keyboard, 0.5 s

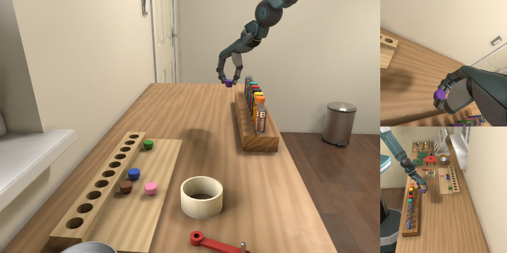R 128 224 924, 0 100 0, -72 0 69, 22, tips 16 29 124, 24 66 125, 7 65 125. Base. Camera 394, -1 39 92, 100 1 0

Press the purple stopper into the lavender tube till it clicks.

> d74 r7 w81 e11 x15
